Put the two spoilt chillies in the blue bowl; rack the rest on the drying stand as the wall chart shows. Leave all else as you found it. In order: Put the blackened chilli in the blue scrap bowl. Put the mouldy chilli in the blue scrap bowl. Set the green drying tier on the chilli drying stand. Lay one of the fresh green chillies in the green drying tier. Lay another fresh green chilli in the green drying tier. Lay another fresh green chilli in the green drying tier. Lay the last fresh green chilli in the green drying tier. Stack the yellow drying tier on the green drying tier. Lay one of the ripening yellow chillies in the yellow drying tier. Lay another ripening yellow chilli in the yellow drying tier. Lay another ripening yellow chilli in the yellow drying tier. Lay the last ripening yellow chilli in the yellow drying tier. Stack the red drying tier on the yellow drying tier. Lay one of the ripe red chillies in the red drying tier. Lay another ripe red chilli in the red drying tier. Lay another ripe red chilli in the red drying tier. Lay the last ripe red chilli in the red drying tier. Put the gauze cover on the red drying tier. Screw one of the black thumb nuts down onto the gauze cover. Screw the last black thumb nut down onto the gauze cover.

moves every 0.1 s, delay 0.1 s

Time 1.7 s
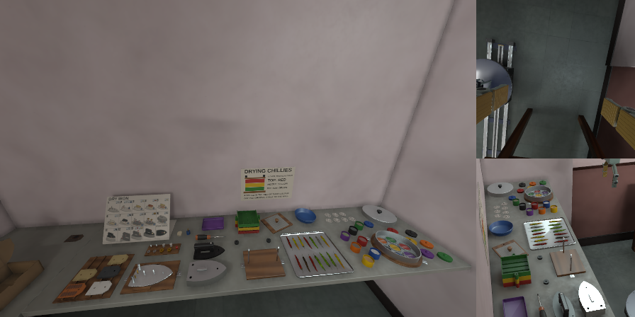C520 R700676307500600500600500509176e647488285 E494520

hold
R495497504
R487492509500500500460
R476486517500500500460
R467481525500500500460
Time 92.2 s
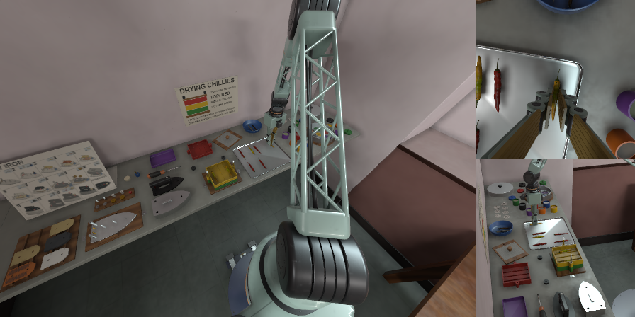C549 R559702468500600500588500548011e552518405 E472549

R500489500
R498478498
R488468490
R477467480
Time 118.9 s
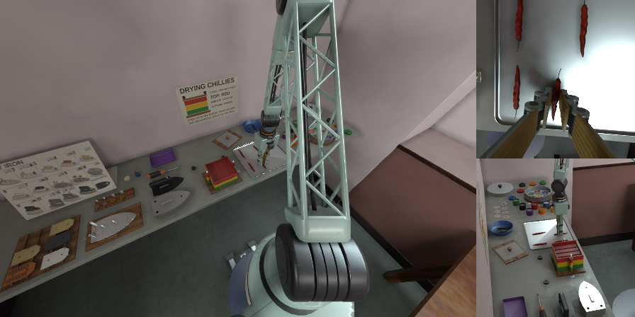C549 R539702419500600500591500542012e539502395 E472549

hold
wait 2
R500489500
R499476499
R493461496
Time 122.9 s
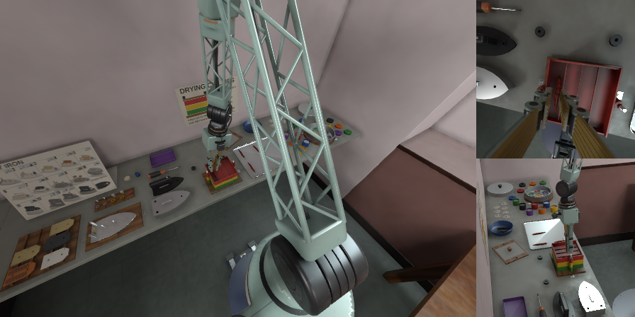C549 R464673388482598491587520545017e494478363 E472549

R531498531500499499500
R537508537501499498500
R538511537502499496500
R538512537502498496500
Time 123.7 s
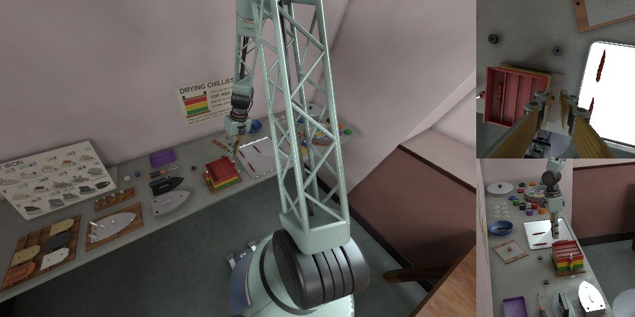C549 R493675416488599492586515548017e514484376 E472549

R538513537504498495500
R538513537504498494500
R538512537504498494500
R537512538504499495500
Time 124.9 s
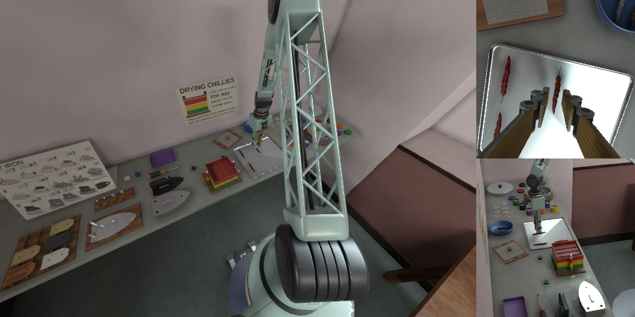C549 R532696454499600499584501554028e534508399 E472549

hold
R500507500
R500513500500501500500
R500515501
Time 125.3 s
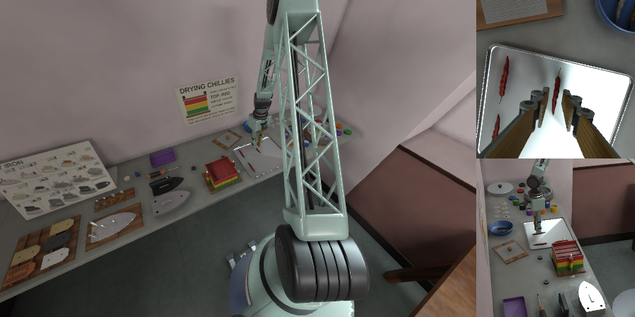C549 R532696454500600500584500554028e534508399 E472549

R500511501
R500506500
hold
hold
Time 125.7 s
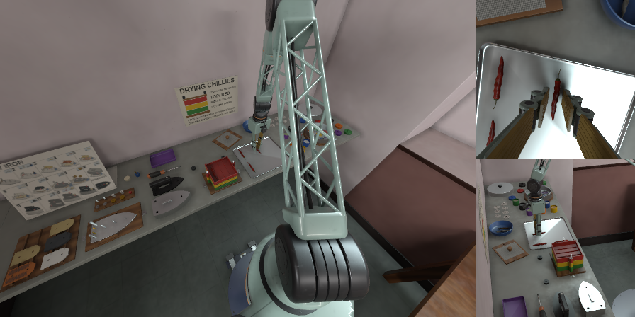C549 R532702454500600499585500553028e534512402 E472549

R500500500501501500482
hold
R500500500500500500500
hold
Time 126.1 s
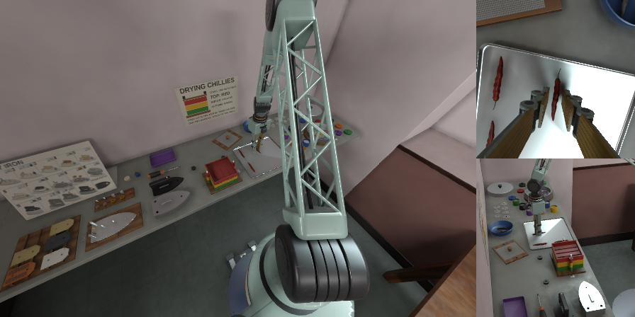C549 R532702454500600500585500552028e534512402 E472549

hold
R500500500500500500497
hold
hold
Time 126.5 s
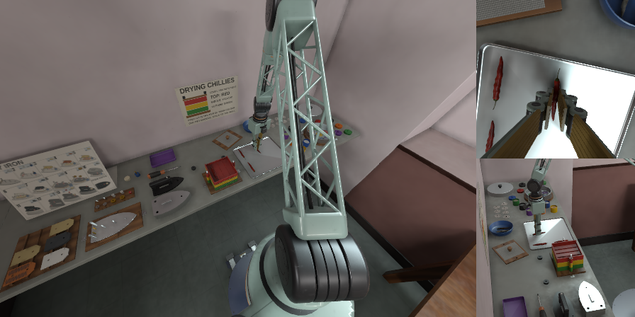C549 R532702454500600500585500552011e534512402 E472549

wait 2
R500489499
R498477498
R493465492500500499500
R487459485
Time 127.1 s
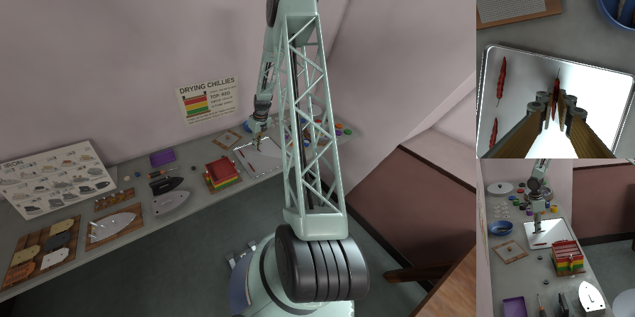C549 R532699454500600500585500552011e534508399 E472549

R479461475501501498500
R474469468501502497500
R468478464501501496500
R467483462501501495500
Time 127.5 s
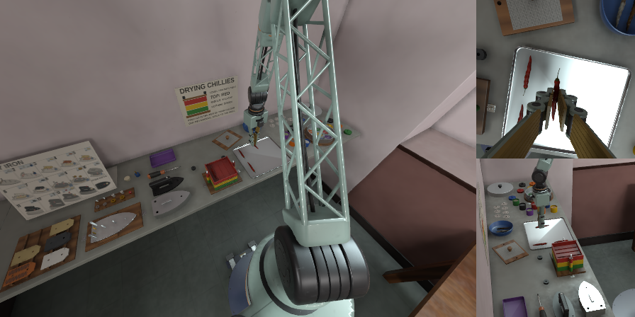C549 R523681444503600503586496551011e526492387 E472549

R466486461501502495500
R466487460500502496500
R467487460500502496500
R467487460500502496500
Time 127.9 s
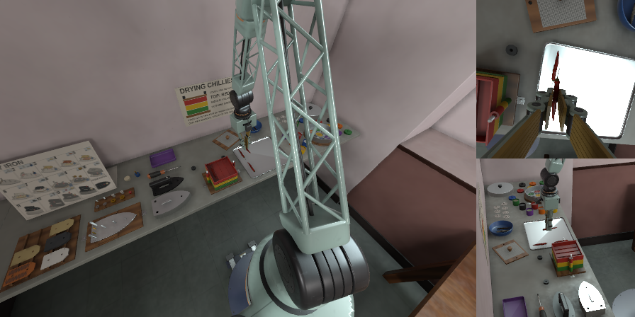C549 R510675429509599506587489549011e512482374 E472549

R466487460501501496500
R467488460500501496500
R467490460500502497500
R468495463
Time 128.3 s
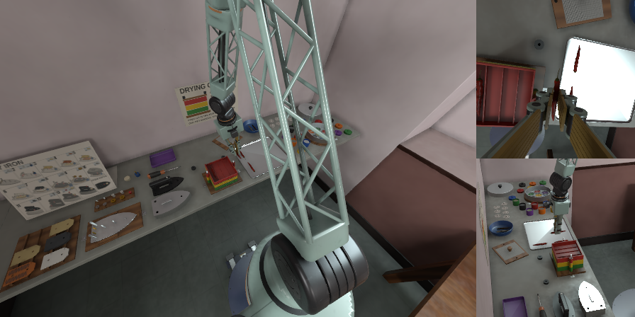C549 R493668410517598510587481546011e497475361 E472549

R476509471499500499500
R486524482
R493534492
R498532497
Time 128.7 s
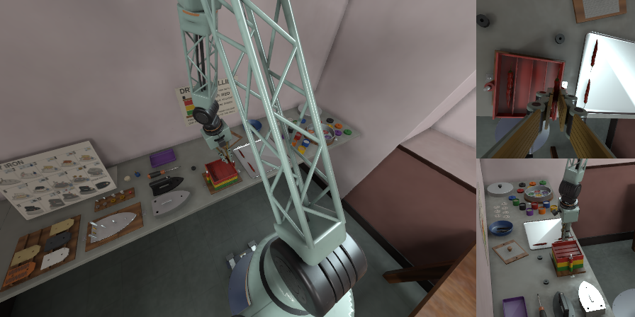C549 R483671397520597511586478545011e485476356 E472549

R500523499
R500512500
hold
R501501500
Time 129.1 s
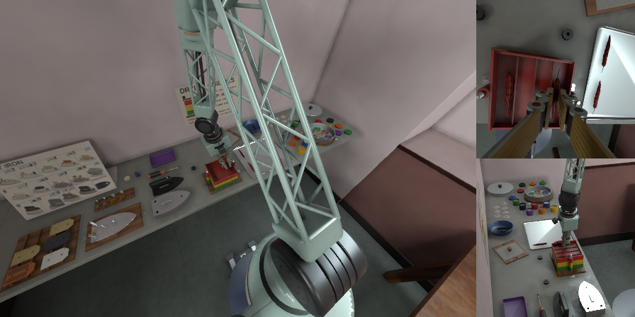C549 R482681397519598510587479545011e481484364 E472549

hold
R500500500
R499500500500501500507
hold
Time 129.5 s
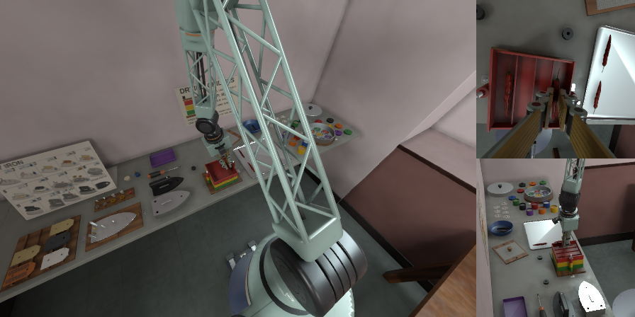C549 R482681397519598510587479545011e481484364 E472549

hold
hold
hold
hold
R500489500
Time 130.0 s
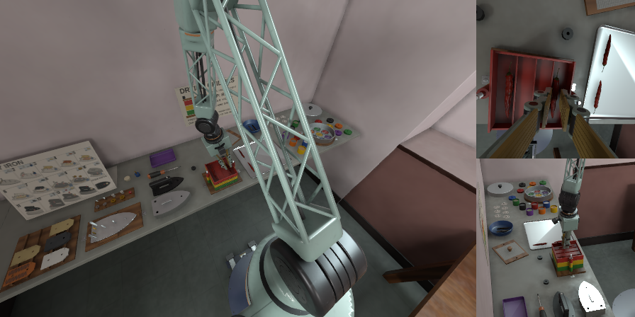C549 R482681397519598509587479544018e481484364 E472549

R500477500
R501465500
R503461502499501500510
R513470504499508501500
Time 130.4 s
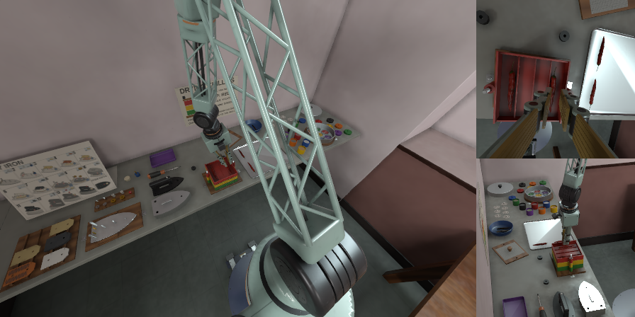C549 R482672397519598510587479544018e485477357 E472549

R522485507499517501500
R527499509499529501500
R526506509499538502500
R523508508500542502500
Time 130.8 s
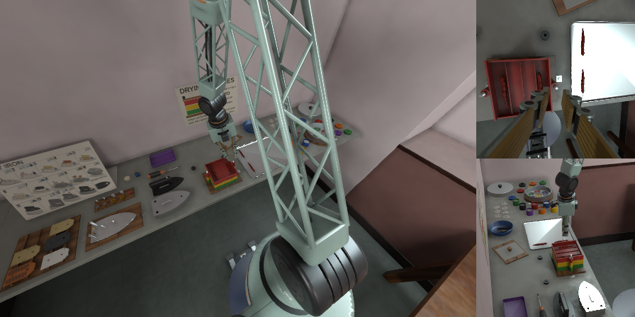C549 R490664399518598504596481521028e495472355 E472549

R521508507500543502500
R519507506501542502500
R520507506501542502500
R519507506502542502500
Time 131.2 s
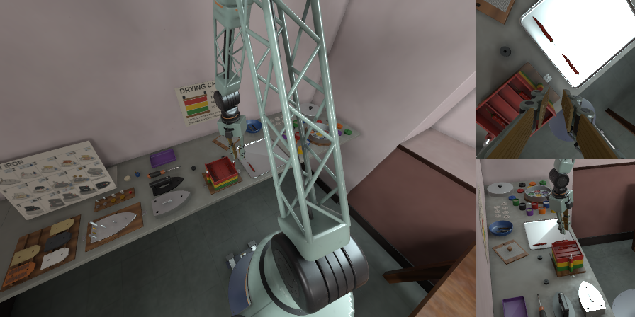C549 R500667403513599493589485458028e504475364 E472549

R518508507503541502500
R517509506503541501500
R517510506503542501500
R517512506503541501500
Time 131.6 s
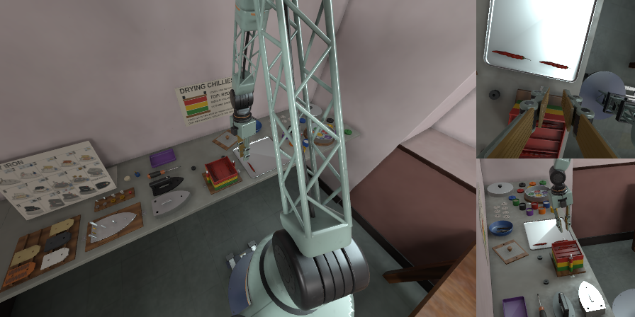C549 R508671405505599490545489412028e514478370 E472549

R516513505503541500500
R514514504503541499500
R513515504503542499500
R512517504504541499500
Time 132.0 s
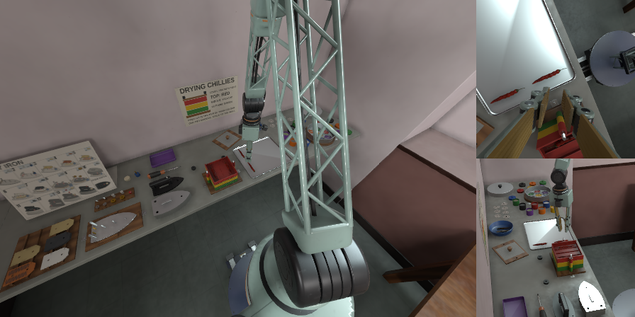C549 R514676407499600492490492401028e522481375 E472549

R510518504503540498500
R508520503502536498500
R507523502502532498500
R506524502502527498500
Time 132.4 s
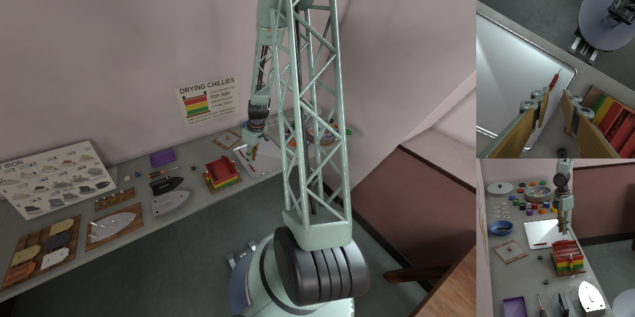C549 R520685409498600498429497430028e525487381 E472549

R503524501502518498500
R502520501501510499500
R501511500
hold
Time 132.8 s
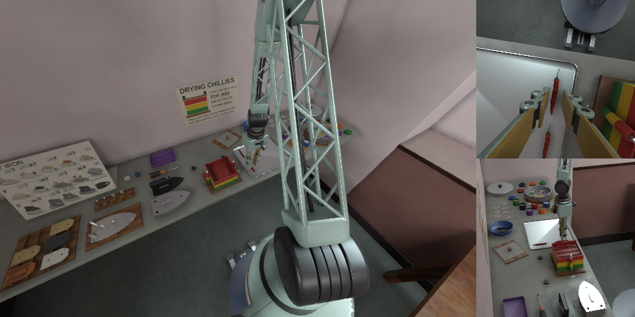C549 R521695410500600499411499454028e524495388 E472549

hold
hold
R500507501
R499514501
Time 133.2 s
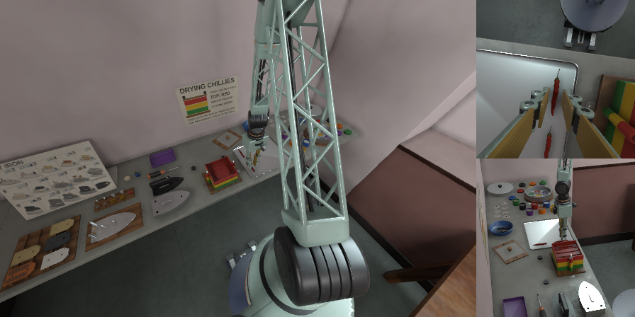C549 R521696410500600500411500454028e524495389 E472549

R499515502
R500511501
R500506500
hold
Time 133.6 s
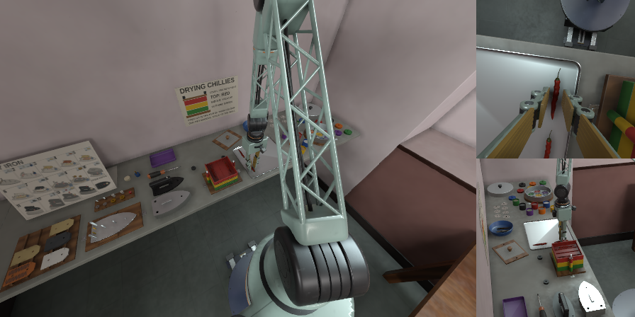C549 R521702411500600500411500454028e524500393 E472549

hold
R500499500500500500482
R500500500
hold
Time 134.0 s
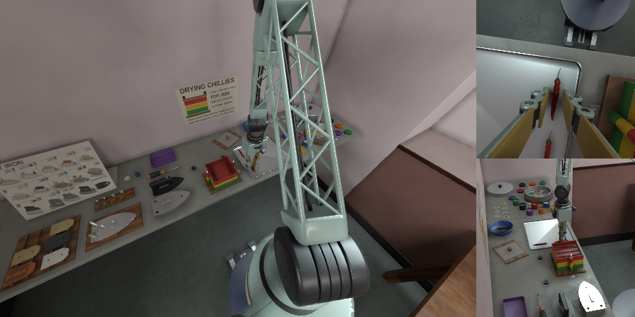C549 R521702410500600500411500454028e523501393 E472549

hold
hold
hold
R500489500
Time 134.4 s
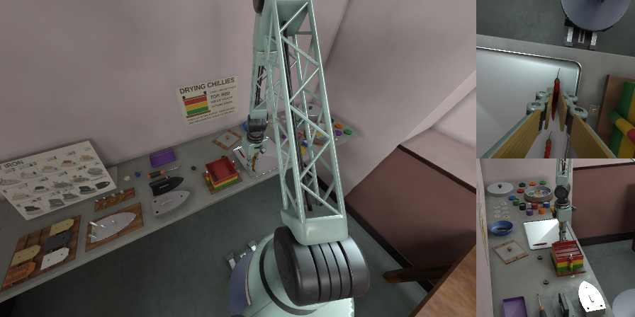C549 R521702410500600500411500454011e523501393 E472549

R500477500
R500462499
R499454500500498500500
R492451497500488500500
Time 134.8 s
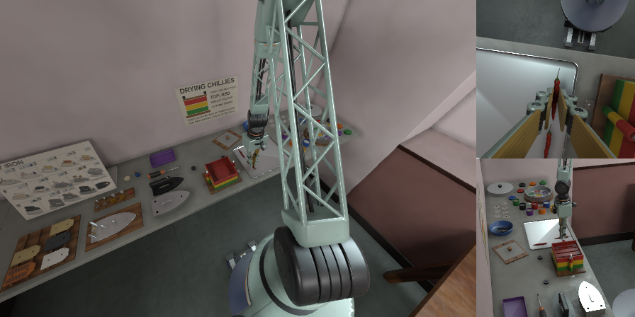C549 R521693410500600500411500454011e524492386 E472549

R485455495499475499500
R480468493499465499500
R478479492499459500500
R478486492499457500500
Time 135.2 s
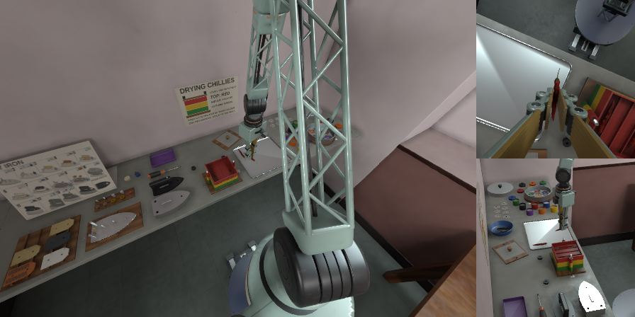C549 R516674408500600501431501427011e521477371 E472549

R478490491499457500500
R477492491499457501500
R477494491499457501500
R477495491499457501500
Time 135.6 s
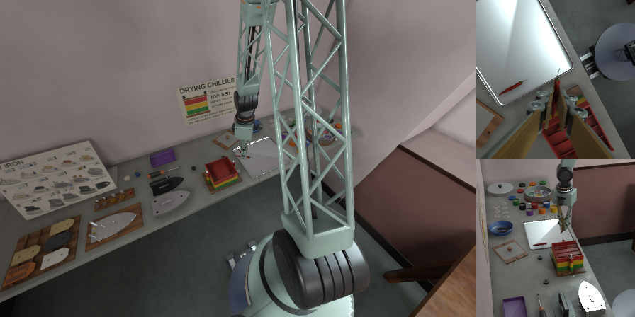C549 R506668404501600500491501400011e515473364 E472549

R477496491499458501500
R478497491499458501500
R477498491500457501500
R477498491500458501500
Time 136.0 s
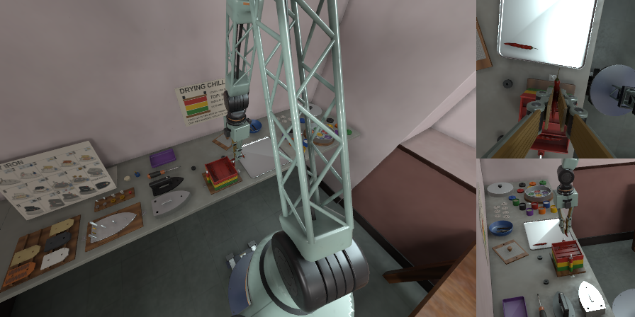C549 R496667400501600500554500416011e508472360 E472549

R476498491499458501500
R476499491499457501500
R477500491499457501500
R476501490500458501500
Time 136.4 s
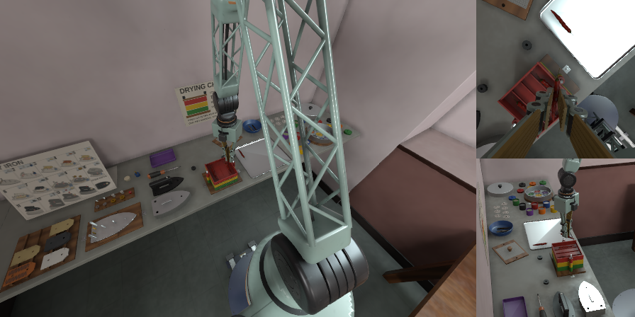C549 R485666396501600500595499467011e501471357 E472549

R474505490500458501500
R472515489499462500500
R473525490499468501500
R482531493500481501500
